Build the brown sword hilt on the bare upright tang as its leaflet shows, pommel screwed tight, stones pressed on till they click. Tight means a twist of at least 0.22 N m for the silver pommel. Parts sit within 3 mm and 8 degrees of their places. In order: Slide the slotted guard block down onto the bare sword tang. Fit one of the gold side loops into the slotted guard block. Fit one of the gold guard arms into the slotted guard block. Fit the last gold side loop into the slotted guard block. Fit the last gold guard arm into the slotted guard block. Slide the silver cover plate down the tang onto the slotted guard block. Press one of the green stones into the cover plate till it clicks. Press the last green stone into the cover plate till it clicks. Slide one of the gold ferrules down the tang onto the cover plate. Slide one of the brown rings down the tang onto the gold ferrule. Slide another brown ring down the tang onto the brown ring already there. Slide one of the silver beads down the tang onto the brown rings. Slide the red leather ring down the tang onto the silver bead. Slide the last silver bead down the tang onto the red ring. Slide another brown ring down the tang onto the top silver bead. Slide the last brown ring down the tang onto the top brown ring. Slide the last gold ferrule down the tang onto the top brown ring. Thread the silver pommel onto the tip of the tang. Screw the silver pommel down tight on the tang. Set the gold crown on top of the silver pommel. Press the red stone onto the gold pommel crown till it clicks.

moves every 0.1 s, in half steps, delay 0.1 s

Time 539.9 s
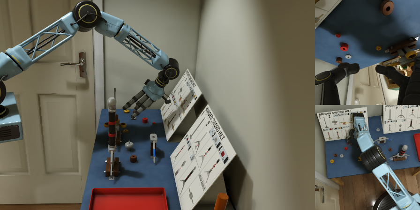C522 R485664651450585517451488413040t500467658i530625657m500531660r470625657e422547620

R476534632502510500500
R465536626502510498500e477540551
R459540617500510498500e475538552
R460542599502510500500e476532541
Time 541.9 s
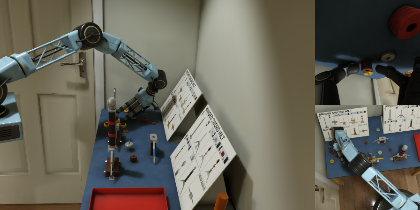C522 R474692699453585524439489421040t500467658i530624657m500531660r470625657e419570638

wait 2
Rt500504500m500497500
Rt500505500m500495500
hold
Rt500504500m500495500
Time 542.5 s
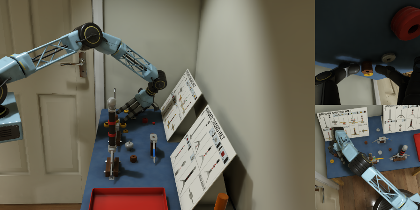C522 R474693699453585524439489421036t500470658i530624657m500529660r470625657e419571638

Rm500495500
Rt500502500m500495500
Rt500503500m500495500
Rt500499499m500499499
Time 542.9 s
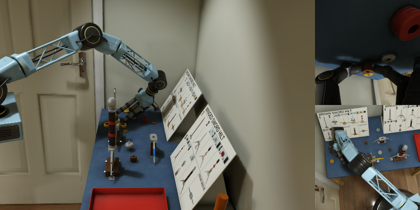C522 R474693699453585524439489421028t500473658i530624657m500524660r470625657e419571638

Rt500501499i500496504m500496498r500497502
Rt500502498i500493506m500495497r500492507
Ri500493506r500492507
Rt500504499i500492506m500495498r500492506
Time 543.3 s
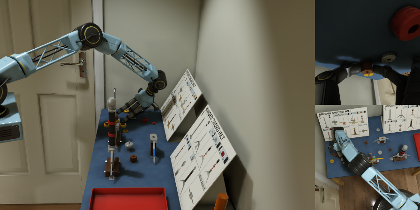C522 R474693699453585524439489421025t500473657i530620661m500522659r470621661e419571638

R500496500i500492506r500492506
R500490500i500492506r500492506
R498480498i500492505m500495499r500492505
R498468496i500492505r500492505
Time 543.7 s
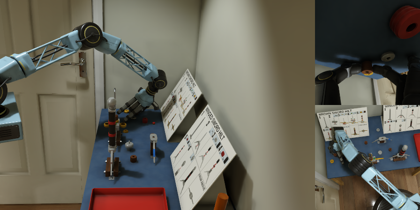C522 R474691699453585524439489421025t500473658i530612667m500522659r470612668e419570638

R493448486i500492505r500496502
R484428471i500492505r500495503
R473406454i500492504r500495503
R466392436e454390471
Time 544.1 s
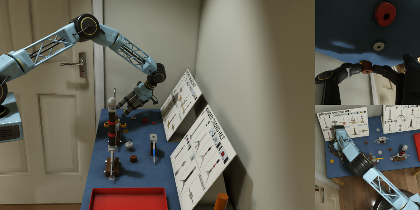C522 R472679695453585525439489421025t500473658i530603673m500522660r470604672e416560636

R463386424498500500500
R463386418i500496501r500498501
R463390414
R464396408
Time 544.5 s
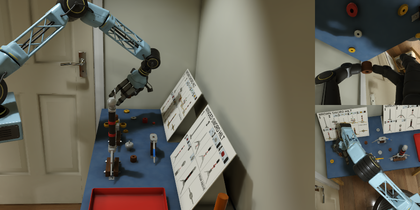C522 R464656679454585525438490422025t500473658i530596675m500522660r470600674e406536628

R466400402
R470404398
R474408391
R475416385
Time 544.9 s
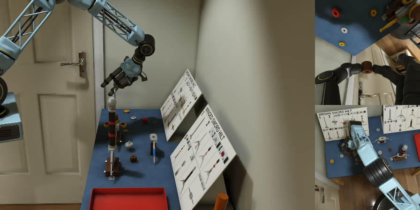C522 R457636659454585525438490422025t500473658i530595676m500522660r470600675e396516614

R481428377
R486442373e470454440
R495458380e481466449
R500476396e494480460
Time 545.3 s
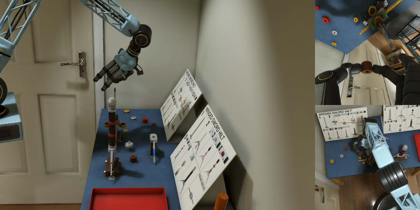C522 R453623637454585525438490422025t500473658i530595676m500522660r470600675e387503600

R505490418e502490474
R507500444
R506502468
R503504486
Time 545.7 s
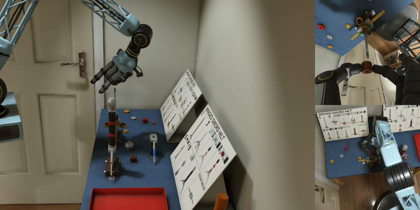C522 R453620619453585525439489422025t500473658i530595676m500522660r470600675e386500593

R502502496500500500500
R500500500
hold
R500502500
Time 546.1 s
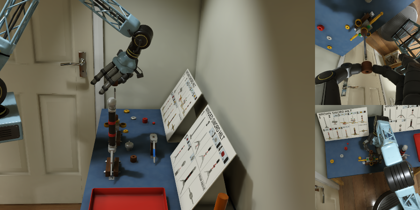C522 R454620618453585525439489422025t500473658i530595676m500522660r470600675e387500593

R500508502502500500500
R500512502
R500512500
R500512500
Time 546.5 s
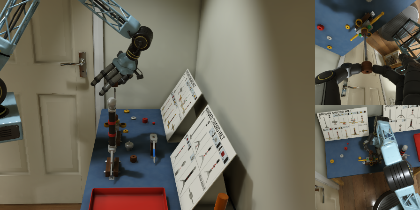C522 R454621618453585526439490422025t500473658i530595676m500522660r470600675e388501593

R500510500
R500510498
R500512498
R500518500
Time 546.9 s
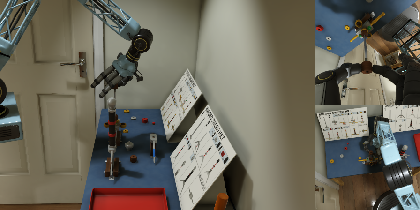C522 R454624618453585526439490422025t500473658i530595676m500522660r470600675e389501594

R500522500
R500532500
R500542500500500498500
R500556500
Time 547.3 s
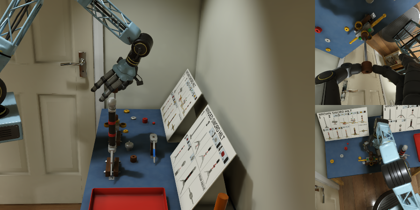C522 R454629618453585525439490422025t500473658i530595676m500522660r470600675e391503595

R500566500
R500572500
R500574500
R500570500
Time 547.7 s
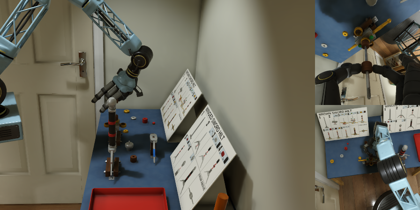C522 R454642618454585525439490422025t500474658i530595676m500522660r470600675e397508599

R500560500
R500548500
R498534498
R500522500
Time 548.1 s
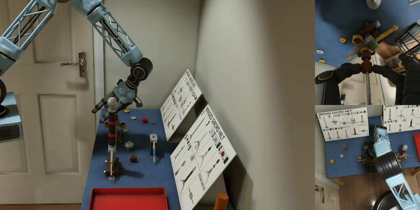C522 R454655618453585525439490422025t500474658i530595676m500522660r470600675e403514602

R500512500
R500508500
hold
hold
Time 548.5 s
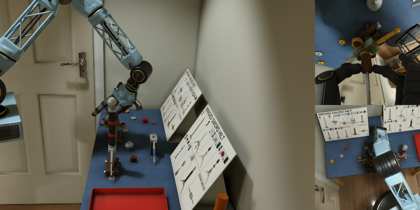C522 R454658618454585525439490422025t500474658i530595676m500522660r470600675e405516603

hold
Rt500502499m500496498r500499500
R500500500t500501500m500498500
Rt500499500m500501500r500501500
Rr500501500
Rt500499500m500501500
Rt500499500m500501500
Rt500496500i500502499m500504500r500501499
Rt500492500i500511495m500509500r500509494
Rt500493500i500516491m500507500r500517489
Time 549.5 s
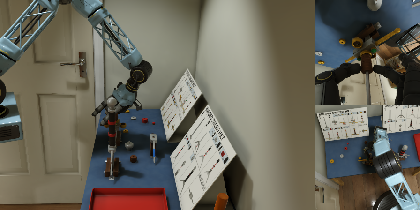C522 R454658618454585525439490422031t500471658i530595675m500525660r470600674e405516603

Rt500497500i500521488r500519487
Ri500519487m500501500r500515489
Ri500514490r500510492
Ri500508494r500506495
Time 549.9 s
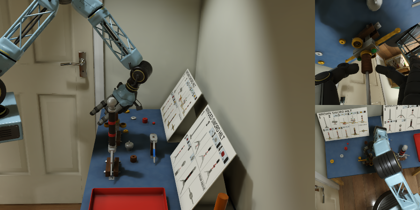C522 R454658618454585525439490422041t500466657i530618662m500531660r470619661e405516603

Ri500504496
Rr500501499
Ri500502498r500501499
hold
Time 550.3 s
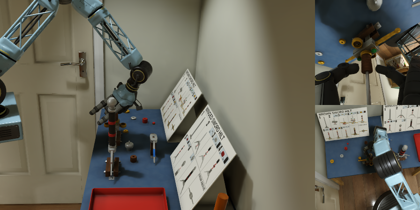C522 R454658618454585525439490422041t500467658i530620661m500531660r470624658e405516603

Ri500505496
Ri500505496
R500498500i500503497m500501500
R506490498i500501499
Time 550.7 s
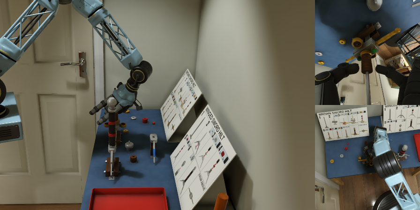C522 R454658618454585525439490422041t500467658i530625657m500531660r470625657e405516603

R512480493
R523466489i500502498
R533454488
R554454495
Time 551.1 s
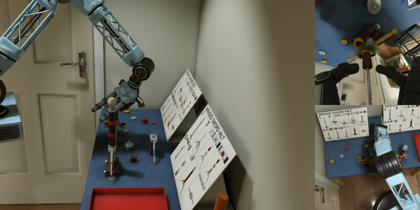C522 R457653616454585525439490422042t500467658i530623658m500532660r470625657e404515602

R570462506502500502500
R584480525502500502500e539538514
R587496545
R582516569
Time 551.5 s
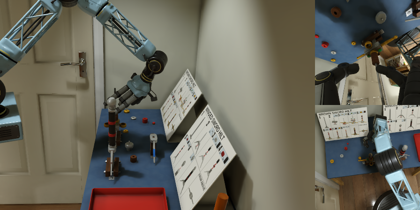C522 R472646619454585526439490422042t500467658i530623659m500532660r470625657e409518601

R573532586502500498500
R554546603500500496500
R535554614
R513562621500500496500
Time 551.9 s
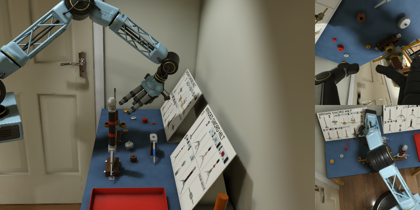C522 R485651634454585525439490421042t500467658i530623659m500532660r470625657e418531609

R497566618500500494500
R477568618500500492500
R465568612500500492500
R456570605498500492500e472536562
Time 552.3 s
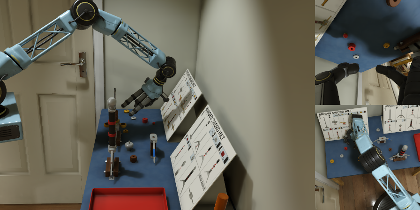C522 R485666661456587523440491421042t500467658i530623659m500532660r470625657e420543620

R452566597e468534560
R451560581498500494500
R460548561498502494500
R468536540
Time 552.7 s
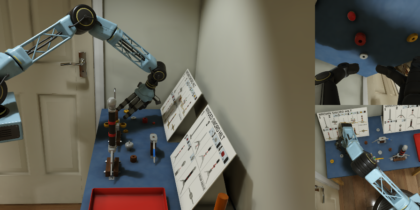C522 R476679680460589521440491421042t500467658i530623659m500532660r470625657e414551632

R479522525500500496500
R491510511
hold
hold
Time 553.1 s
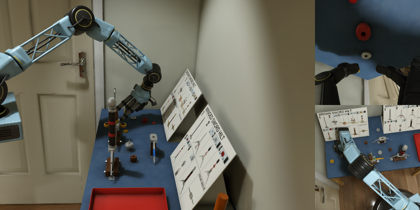C522 R472683684461590521439492421042t500467658i530623659m500532660r470625657e411552636

hold
R500514500
R500528500
R500536500
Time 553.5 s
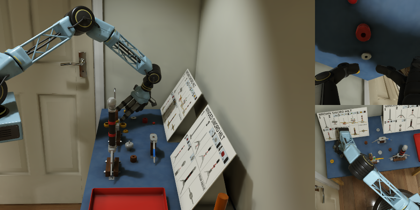C522 R472685684462590521439492421042t500467658i530623659m500532660r470625657e412553636

R500532500
R500526500
R500520500
R500516500
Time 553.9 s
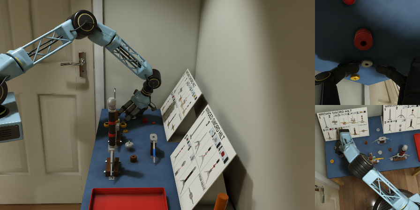C522 R472692684461590521439492421042t500467658i530623659m500532660r470625657e413557637

R500512500
hold
R498504498500502500500t500499501
hold
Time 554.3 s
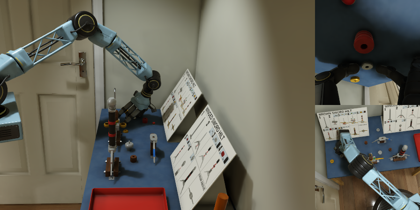C522 R472693684462590521439493421041t500467657i530623659m500532660r470625657e414558637

Rt500498502i500502498
Rt500501501m500498500
Rt500505501m500495500
hold
Rm500495500
Rt500503501m500495500
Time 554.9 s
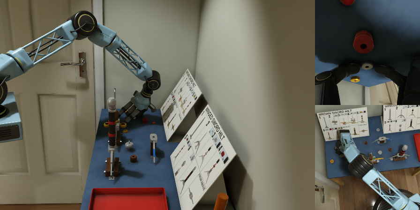C522 R472693684462590522439493421035t500470657i530623659m500528660r470625657e414558637

Rm500495500
Rt500503500m500495500
Rt500503500m500495500
Rt500504500m500495500
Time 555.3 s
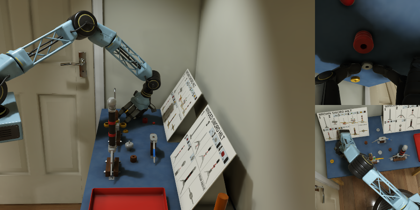C522 R472693684462590522438493421027t500472658i530623659m500523660r470625657e414558637

Rt500504500m500495500
Rt500499500i500502498m500498499
Rt500501499i500499500m500495497r500496503
Ri500496503r500493506
Rt500503499i500494505m500494497r500493506
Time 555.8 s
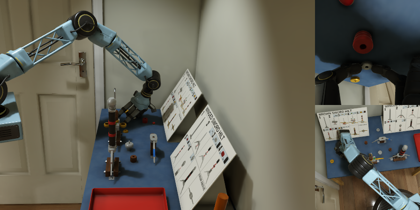C522 R472693684462590521439493421023t500473657i530621660m500520660r470623659e414558637

R500502500t500504499i500494505r500492506
R500498500i500493506m500494498r500492506
R500492502i500492506r500492506
R500480502i500492506r500492505
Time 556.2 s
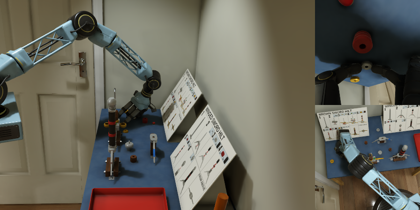C522 R472692684461590520439491422023t500473658i530617664m500520660r470613666e414558637

R498466500i500493505m500493497r500492505
R498442496i500495504m500494497r500492505
R493418490t500503499i500499501m500496498r500494503
R487394479i500503498r500499500
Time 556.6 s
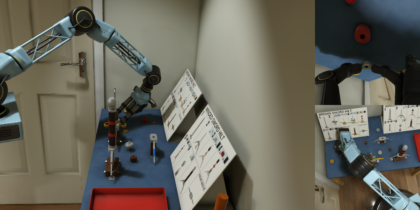C522 R472683684462590521438493422023t500473658i530610669m500519660r470604672e412553636

R478378467t500502499i500505496r500503498e456412471
R471372454i500506496r500506496e448406463
R465376446500498502500t500503499r500504498e447406455
R462382434i500503498m500495498r500501500e447408447
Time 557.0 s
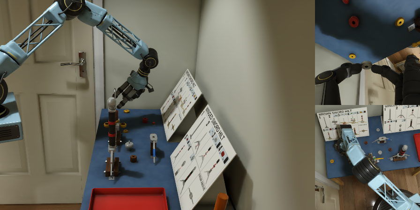C522 R467659677463590522438493422023t500473658i530612667m500519660r470606670e403535629

R462386426t500504498i500499500r500497502e447410443
R461394414i500497502m500494497r500494503
R462402406i500495503r500495503
R466414394i500499501r500494503
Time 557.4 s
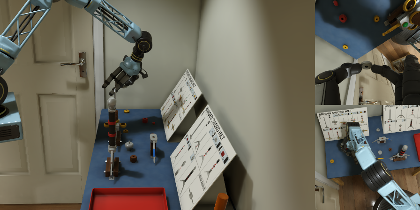C522 R459636661463590522438494422023t500473658i530609669m500519661r470603672e391515617

R469426386i500501500r500493503
R479444377
R487460377
R497478388i500498501r500498501
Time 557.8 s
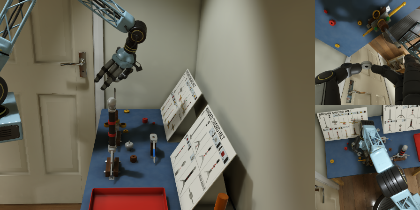C522 R453622637462590522438494422023t500473658i530608670m500519660r470596675e382501601

R505492408i500496502
R508502433498498500500
R507504457i500496502
R505502478t500503499i500497502m500495498r500502499
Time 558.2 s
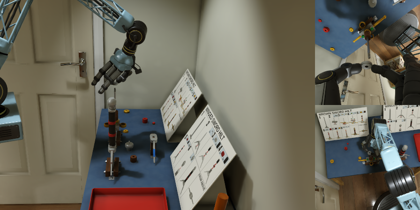C522 R453620619462590522439494421023t500473658i530604672m500519660r470595676e381497593

Ri500499500m500497499r500507497
Ri500502498r500510495
Ri500505497r500511494
Rt500502499i500506496r500508495
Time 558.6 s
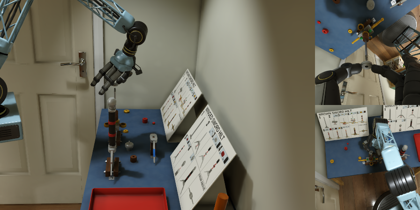C522 R454620618462590521439493421023t500474658i530603672m500520661r470602673e381497592

R500506500502500498500
R500510500502500496500i500503498m500496498r500504498
R500512498
R500512500
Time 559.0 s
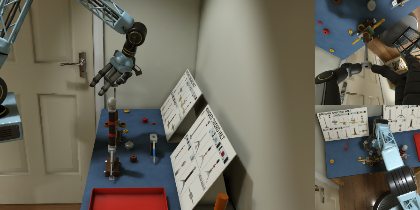C522 R454621618463590522439495421023t500474658i530609669m500520661r470609668e381497592

R500512500
R500508500
R498508498
R500512498
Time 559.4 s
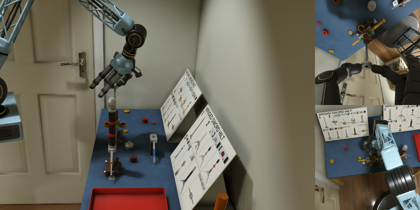C522 R454624618464590522439495421023t500474658i530610668m500520661r470610668e382498593

R500516500
R500522500
R500530500
R500540500
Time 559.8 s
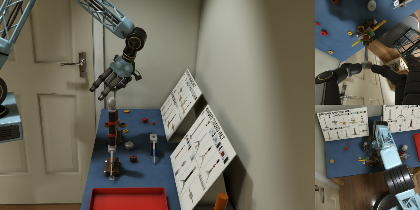C522 R454628618463590522439495421023t500474658i530610668m500520661r470610668e383499594

R500552500
R500558500
R500562500e526524525
R500560500502502498500e524524525
